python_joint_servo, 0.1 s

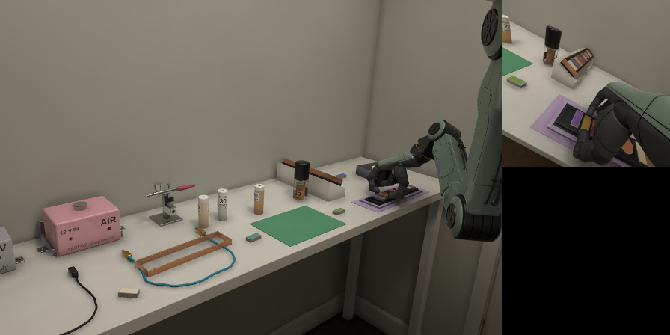R joints 63 1 116 34 -95 -34, 382 -299 796, 7 18 -98, 96 -27 2, 20, tips 23 30 128, 23 82 131, 8 55 75, -13 51 67. Torso joints 587. Base. Camera 14 966 1280, 55 -78 -31, -81 -58 3
arm.servo_j([1.108, 0.011, 2.028, 0.597, -1.652, -0.597])
arm.gripper.move(0.020)
arm.move_thumb(0.023, 0.030, 0.128)
arm.move_index(0.023, 0.082, 0.131)
arm.move_middle(0.008, 0.055, 0.075)
arm.move_ring(-0.013, 0.051, 0.067)
torso.move(0.587)
base.move(0.000, 0.000, 0.000)

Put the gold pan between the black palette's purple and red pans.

arm.servo_j([1.108, 0.011, 2.028, 0.598, -1.650, -0.598])
arm.gripper.move(0.022)
arm.move_thumb(0.023, 0.027, 0.129)
arm.move_index(0.023, 0.085, 0.131)
arm.move_middle(0.008, 0.054, 0.077)
arm.move_ring(-0.013, 0.051, 0.068)
